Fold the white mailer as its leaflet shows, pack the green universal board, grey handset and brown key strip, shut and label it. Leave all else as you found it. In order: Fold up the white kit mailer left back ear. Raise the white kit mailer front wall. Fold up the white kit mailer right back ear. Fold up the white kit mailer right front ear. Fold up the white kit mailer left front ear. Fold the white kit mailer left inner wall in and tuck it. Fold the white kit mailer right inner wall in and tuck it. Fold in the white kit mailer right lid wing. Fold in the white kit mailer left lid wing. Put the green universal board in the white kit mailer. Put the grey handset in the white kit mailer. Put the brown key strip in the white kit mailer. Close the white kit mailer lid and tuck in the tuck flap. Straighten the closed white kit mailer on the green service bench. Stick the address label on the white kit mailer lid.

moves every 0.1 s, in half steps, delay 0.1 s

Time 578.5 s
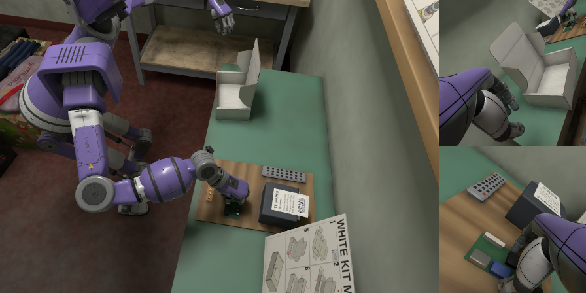C554 R524722358500600500599500484030t515514625i515575626m506544574r490540566e429675335 L512681537514598484434521572021t515471624i521436625m504435625r488435622e423663573

Rt500505499i500494499
Rt501514498i501486497m500500497r500500497
Rt501524495i502479494
Rt502525495i503476493m500500497r500500497
R500496500t501526495i503474493m500500497r500500497
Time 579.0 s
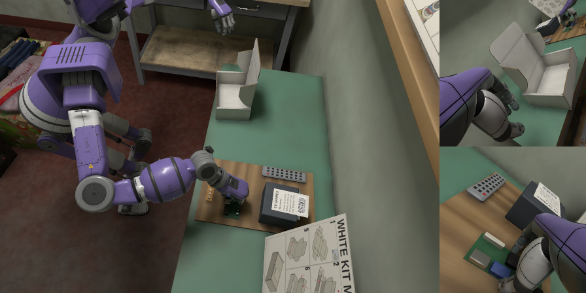C554 R524722358501600500599499484028t515515624i515573626m506544572r490540564e429675335 L512681537514598484434521572021t515471624i521436625m504435625r488435622e423663573

R500492500m500500497r500500497
R500484500i504474492m500500497r500500497
R500476500t501524495i504473492m500500497r500500497
R501456498
R501436498m500500497r500501497
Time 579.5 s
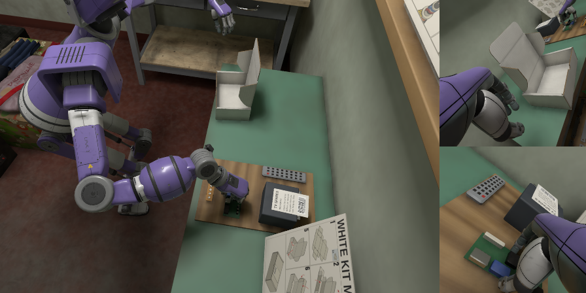C554 R524719358500600500599500484027t516517624i515574626m506544568r490540560e429673334 L512681537514598484434521572021t515471624i521436625m504435625r488435622e423663573

R502414501
R498408509t500524495m500500497
R493418540500498500500m500501498r500501499
R487444573499496502500
R486474598500494503500
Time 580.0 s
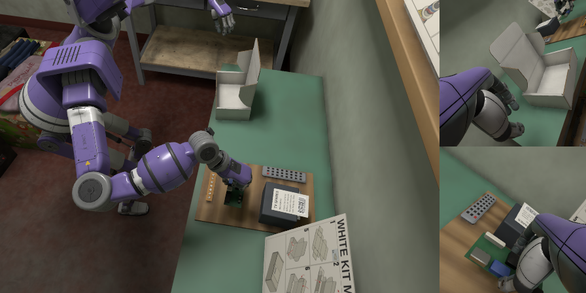C554 R523699361501600500599499485027t516516624i514574626m506544564r490542557e432666332 L512681536514598484434521572021t515471624i521436625m504435625r488435622e423663573

R485490609502492501500
R484498611500492500500
R483498612500494500500t499524495m500500499r500501499
R483498612500494500500
R484500614500492500500
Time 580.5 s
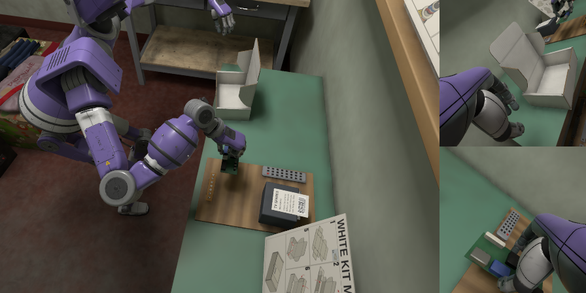C554 R519695388500600500600500490027t516516624i514574626m506545563r490542556e445676341 L512681536514598484434521572021t515471624i521436625m504435625r488435622e423663573

R484500611500492500500
R484498611502494501500
R483498615502494501500
R483498615500492500500e558514582
R484500614500492500500e560492570
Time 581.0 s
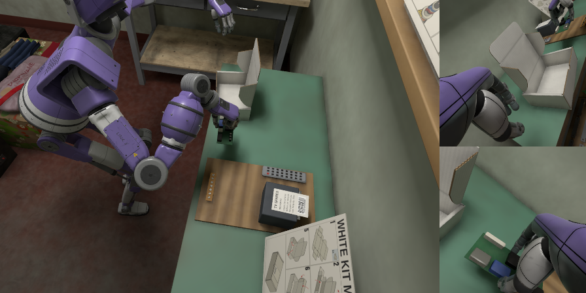C554 R515695417500600500600500496027t515516624i514574626m506545562r490543555e461685360 L512681536514598484434521572021t515471624i521436625m504435625r488435622e423663573

R486500615t498524495e564470564
R490502613502496501500e565458567
R493500615e563452573
R494502614e558448576
R498502612e550446583
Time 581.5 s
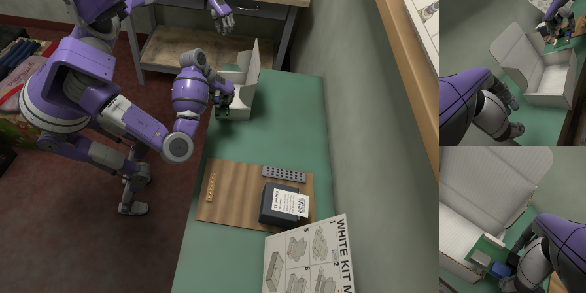C554 R512696447500600500600500501027t514516624i514574626m506545562r490543555e477678378 L512681537514598484434521572021t515471624i521436625m504435625r488435622e423663573

R510508603e534464584
R524512591e520482580
R542518574e512488564
R554520554e512476544
R555522537e510478530
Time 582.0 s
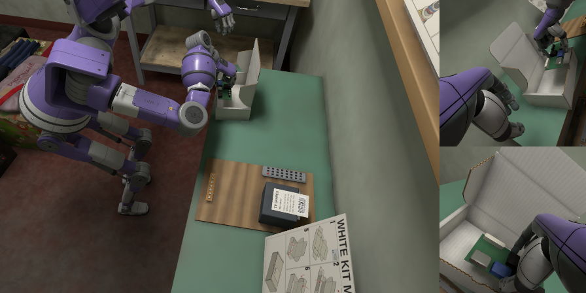C554 R517698472499600500600501501027t513516624i514574626m506545562r490543555e486669399 L512681537514598484434521572021t515471624i521436625m504435625r488435622e423663573

R545516527
R525510514
R509502504501500498500
R501500498
Rt501524495
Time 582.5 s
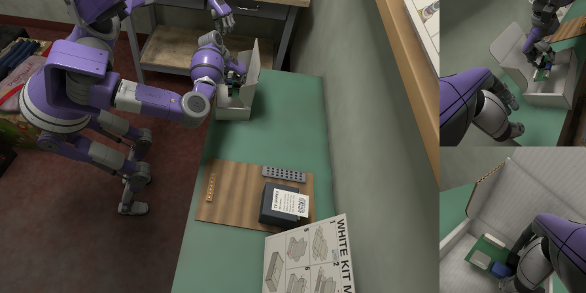C554 R526702478500600500600500501027t513516624i514574626m506545562r490543555e487666404 L512681537514598484434521572021t515471624i521436625m504435625r488435622e423663573

R501504498
R503520500
R503538500
R503554500
R503562500
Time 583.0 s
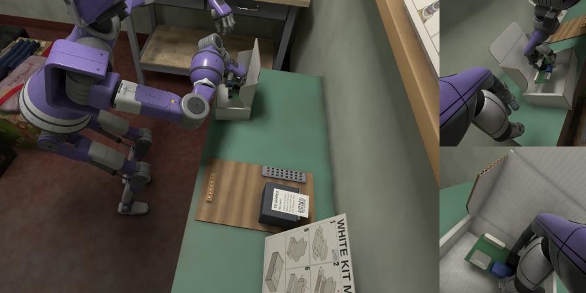C554 R526705478500600500600500501027t513516624i514574626m506545562r490543555e486668404 L512681537514598484434521572021t515471624i521436625m504435625r488435622e423663573

R503560500
R503552500e491518498
R500540500e496510499
R501528498
R500520500
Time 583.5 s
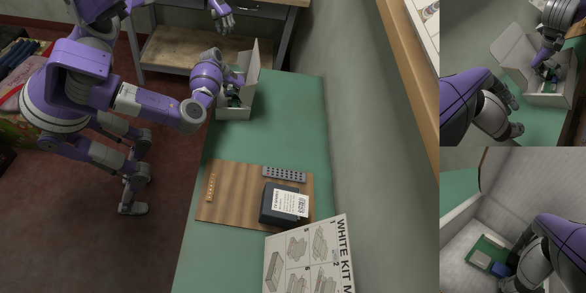C554 R527719478500600500600500501027t513516624i514574626m506545562r490543555e484674404 L512681537514598484434521572021t515471624i521436625m504435625r488435622e423663573

R502516501
R500510500
hold
hold
R500502500t501512498i502486497
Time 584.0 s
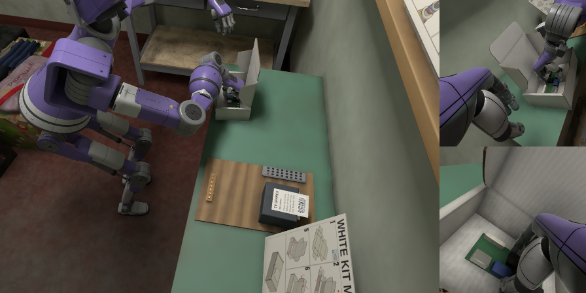C554 R527723478500600500600500501027t514516624i514574626m506545562r490543555e483676404 L512681537514598484434521572021t515471624i521436625m504435625r488435622e423663573

Rt500499500i500500499
Ri500501500
Rt500499500i500502500
Rt500498500i500503500
Rt500498500i500504500
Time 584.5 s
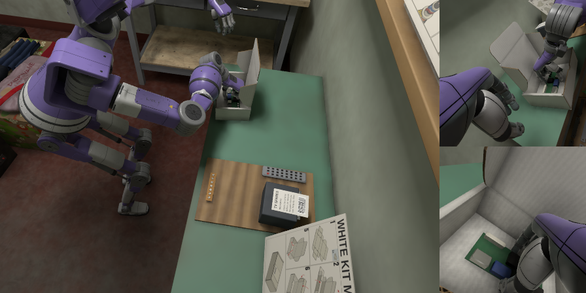C554 R527723478500600500600500501030t514514624i514575626m506545562r490543555e483676404 L512681537514598484434521572021t515471624i521436625m504435625r488435622e423663573

Rt500494500i500510500m500499504r500498504
Rt501497500i501509500m500499506r500499505
Rt501500500m500500506r500499505
Ri501499500m500500506r500499506
Ri500497500m500500506r500499505
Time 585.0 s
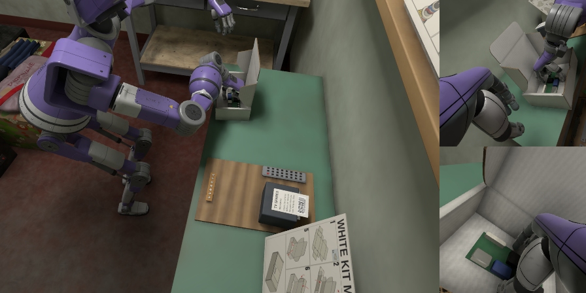C554 R527723478500600500600500501038t514511624i515585626m506544568r490542561e483676404 L512681537514598484434521572021t515471624i521436625m504435625r488435622e423663573

Ri500496500r500499504
hold
Ri500497500m500500501r500500501
R499486502r500500501
R497464500
R497438500i500501500
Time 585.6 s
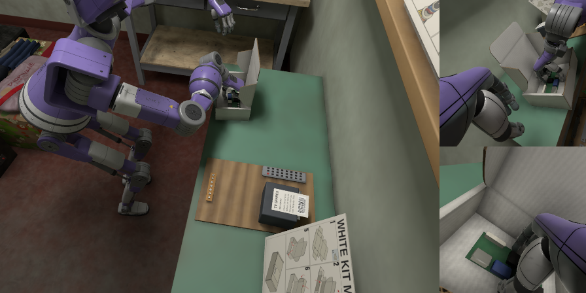C554 R527722478500600500600500501034t515512624i515580626m506544574r490540566e483676404 L512681537514598484434521572021t515471624i521436625m504435625r488435622e423663573

R496420499
R485414494e516460492
R463420479
R445434460
R434448442499498502500
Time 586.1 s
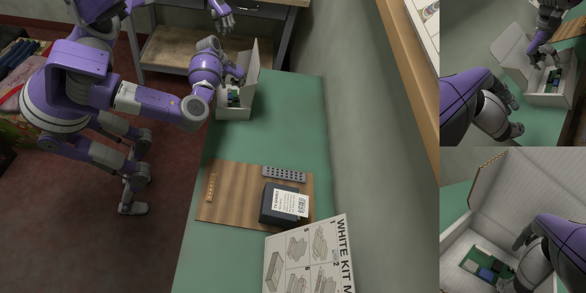C554 R523703476500600500600500501035t515512624i515581626m506544574r490540566e487668402 L512681537514598484434521572021t515471624i521436625m504435625r488435622e423663573

R445464420499492502500
R471480400499488502500e483494394
R491492386499484502500e470490374
R501496383499484502500e457488372
R509498386497480500500e447484374
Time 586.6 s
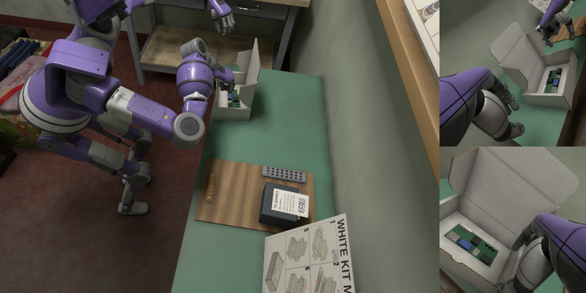C554 R512695455501600500600499508035t515512624i515581626m506544574r490540566e483666379 L512681537514598484434521572021t515471624i521436625m504435625r488435622e423663573

R523498394497474498500
R537500405494468495500
R549500422493466492500
R557500435492464491500
R559502442490462490500
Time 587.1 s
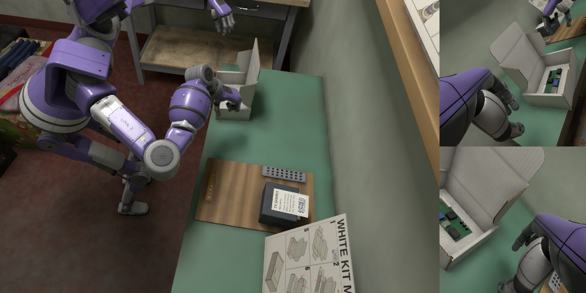C554 R519694429504600497595497532035t515512624i515581626m506544574r490540566e469662353 L512681536514598484434521572021t515471624i521436625m504435625r488435622e423663573

R558502444490462490500
R559502442490462490500
R560502440490462490500
R559502442490462490500
R559502442491462488500
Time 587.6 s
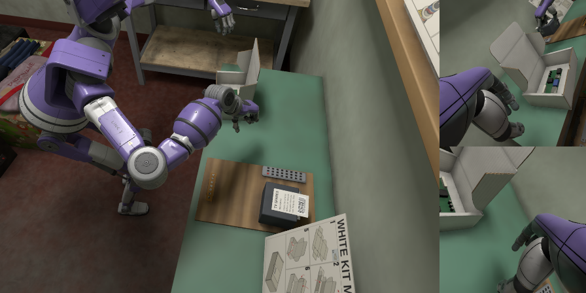C554 R534695414514599491578494562035t515512624i515581626m506544574r490540566e462658345 L512681537514598484434521572021t515471624i521436625m504435625r488435622e423663573

R558502441491462488500e500488497
R558502441490462490500
R559502442490462490500
R558504444490462490500
R559502442490462490500
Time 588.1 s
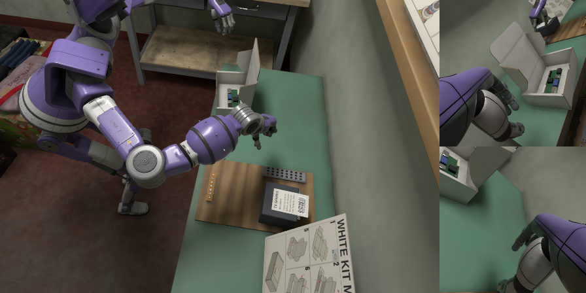C554 R550695399526596490553494585035t515512624i515581626m506544574r490540566e463656345 L512681537514598484434521572021t515471624i521436625m504435625r488435622e423663573

R555504444490464490500
R554504446490464490500
R545504454492470491500
R537500465493476492500
R523500477494486495500
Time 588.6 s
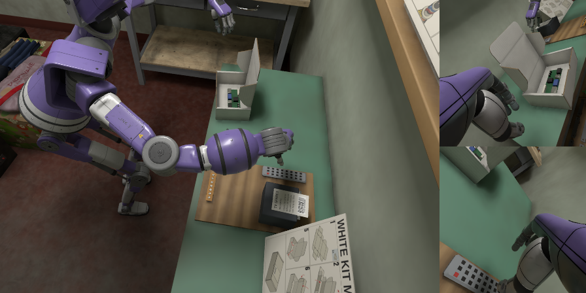C554 R564696385536593493523498597035t515512624i515581626m506544574r490540566e472656355 L512681537514598484434521572021t515471624i521436625m504435625r488435622e423663573

hold
R502502497
R501500498500500500500
hold
R500500500
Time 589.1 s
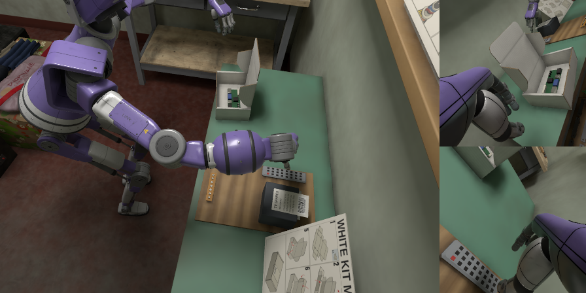C554 R567696382539592494517500599035t515512624i515581626m506544574r490540566e475655359 L512681537514598484434521572021t515471624i521436625m504435625r488435622e423663573

R499512502t500497500i500503500
R500532500
R500552500
R500566500
R499572502
